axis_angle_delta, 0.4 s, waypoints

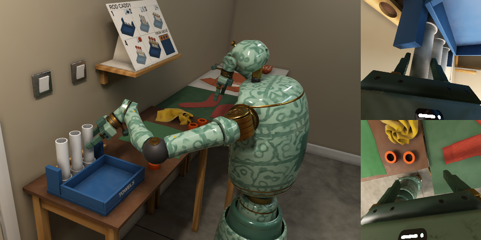R 358 -338 175, 19 1 -98, 1 -100 -1, 110. L 655 400 136, 56 55 -62, -71 71 0, 52. Base. Camera -149 1322 805, 37 -83 -42, -90 -43 7

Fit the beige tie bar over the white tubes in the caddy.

right position: 0.0 0.0 0.0
left position: -3.6 -3.7 2.3; rotation: -0.81 -0.45 0.39 9.7
base: 0.0 0.0 0.0
